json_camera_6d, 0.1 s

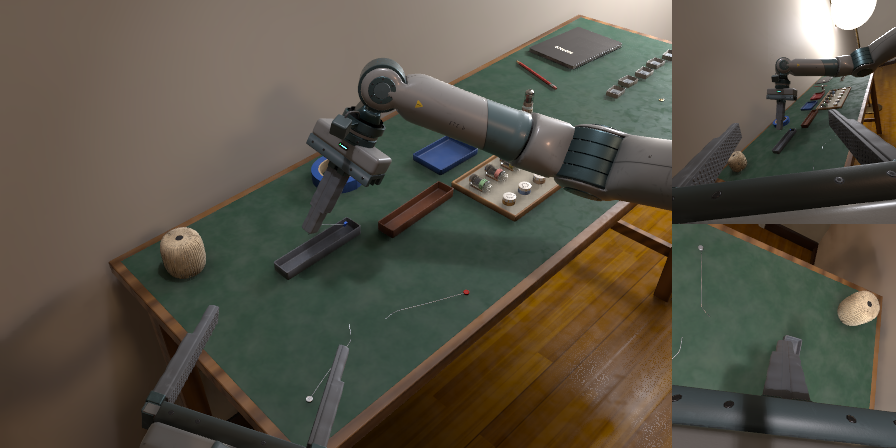R -40 1 1069, -42 81 40, -73 -57 38, 0. L -63 119 654, 23 -58 78, 96 28 -8, 128. Camera 801, -5 -77 -64
{"right": {"position": [-0.040, 0.001, 1.069], "rotation": [-0.541, 0.130, -0.831, -0.727, -0.569, 0.384], "gripper": 0.000}, "left": {"position": [-0.063, 0.119, 0.654], "rotation": [0.176, -0.766, -0.619, 0.956, 0.283, -0.077], "gripper": 0.128}}

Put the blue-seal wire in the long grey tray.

{"right": {"position": [-0.056, 0.017, 1.095], "rotation": [-0.541, 0.129, -0.831, -0.726, -0.571, 0.384], "gripper": 0.002}, "left": {"position": [-0.063, 0.119, 0.654], "rotation": [0.177, -0.765, -0.619, 0.956, 0.283, -0.077], "gripper": 0.128}}
